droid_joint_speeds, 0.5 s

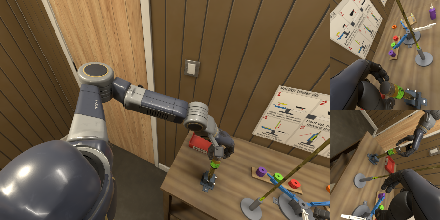R joints 48 36 -26 114 67 -115 -70, 422 -234 243, 39 -3 -92, 8 100 0, 43, tips 15 18 124, 23 76 125, 6 76 125, -10 40 66, -22 39 60. L joints 45 100 -101 108 78 -43 31, 475 81 215, 0 0 -100, -76 65 0, 38, tips 15 -20 125, 24 -73 126, 6 -73 125, -10 -41 65, -21 -39 59. Torso joints 680. Base. Camera 102 52 693, 62 47 -63, 60 -80 0

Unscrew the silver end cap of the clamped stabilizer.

[0.00, 0.02, 0.01, 0.00, 0.01, -0.01, 0.02, 0.55, 0.000, 0.000, 0.000, 0.000, 0.000, 0.000, 0.000, 0.000, 0.000, 0.000, 0.000, 0.000, 0.000, 0.000, 0.000, -0.05, -0.38, 0.33, -0.57, 1.12, -0.56, -2.34, 0.61, 0.000, 0.000, 0.000, 0.000, 0.000, 0.000, 0.000, 0.000, 0.000, 0.000, 0.002, 0.001, 0.000, 0.000, 0.000, -0.005, 0.000, 0.000, 0.000]
